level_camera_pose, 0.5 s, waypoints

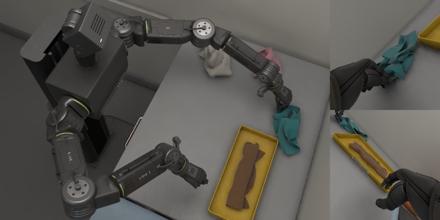R 96 1204 366, 0 100 0, 95 0 -33, 32, tips 12 17 105, 20 61 106, 5 62 105, -9 33 55, -18 33 50. L 468 1287 699, 0 100 0, -89 0 45, 0, tips 14 -43 104, 22 -39 105, 5 -42 105, -8 -33 49, -18 -33 45. Base. Camera 2172, -1 88 47, 100 1 0
R524801341500600500595500467032t500500500i500500500m500500500r500500500l500500500 L617822425500600500411500545000t500500500i500500500m500500500r500500500l500500500 B500500500

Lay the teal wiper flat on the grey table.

R524801341500600501594500467032t501499500r500500499 L614818426501600500411501545000t502472484i493511495m498514490l500498498
